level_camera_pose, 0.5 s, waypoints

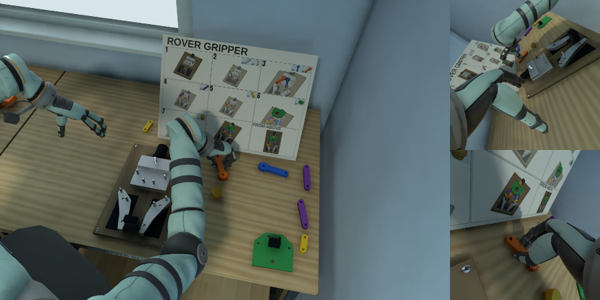R 14 771 569, 0 100 1, 96 0 28, 11, tips 13 27 104, 17 51 105, 3 51 105. L -337 646 561, 0 100 0, -100 0 -8, 81, tips 13 10 103, 18 -89 104, 3 -90 105. Base. Camera 785, 3 78 63, 100 -4 0
R503693392500600501596500528011t500500500i500500500m500500500 L416661390500600500400500492081t500500500i500500500m500500500 B500500500

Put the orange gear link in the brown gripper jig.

R501683391501600505590497543000t501513496i500490497m501495498
